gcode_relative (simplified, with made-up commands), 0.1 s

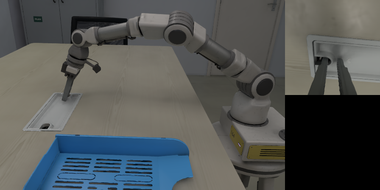R 731 -43 8, 34 0 -94, 0 100 0, 19. Camera 441 834 401, -1 -92 -40, -100 0 3

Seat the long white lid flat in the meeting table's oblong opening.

G91 G1 X-1.2 Y-0.4 Z11.7 A0.0 B0.0 C0.0 S59.1
